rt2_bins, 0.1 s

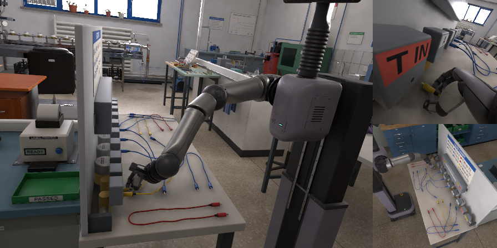R 626 -19 849, 53 1 -85, 2 -100 0, 7, tips 14 22 90, 16 46 92, 6 37 63, -8 34 55. Base. Camera 685 727 1352, -29 -90 -32, -96 27 10

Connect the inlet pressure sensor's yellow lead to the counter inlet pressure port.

0 128 128 130 128 128 128 238 128 128 128 128 130 128 128 128 128 128 128 128 128 128 128
